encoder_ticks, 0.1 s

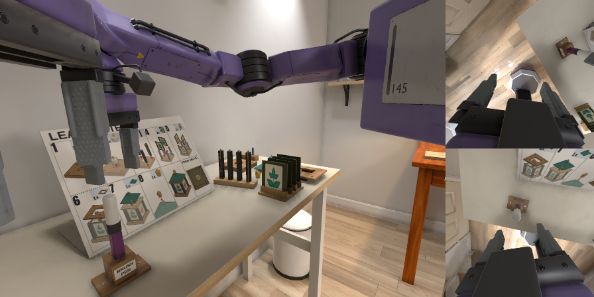R joints 82 5 109 52 -65 -123 106, 620 -33 213, 1 0 -100, -33 -94 0, 70. L joints 143 7 19 85 1 -73 41, 561 176 276, 0 0 -100, 0 -100 0, 94. Torso joints 789. Base. Camera 442 328 319, -1 -98 -22, -100 2 -5
2986,2103,3290,2636,1304,649,3255,70,3671,2131,2262,3012,2062,1215,2510,94,789,0,0,2048

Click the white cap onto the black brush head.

3018,2192,3262,2839,1433,579,3422,70,3671,2131,2262,3012,2061,1215,2510,94,789,0,0,2048
